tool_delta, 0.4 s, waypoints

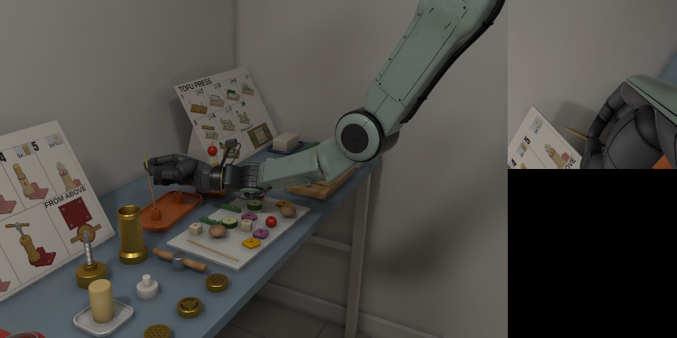R -260 434 1100, -86 -8 -50, -51 6 86, 0, tips 22 46 128, 25 64 131, 8 53 82, -13 50 72. Camera 577, 0 36 93, 100 0 0

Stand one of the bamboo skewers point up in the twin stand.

R491500499500500500500t500502500i500498499m500500500r500500500
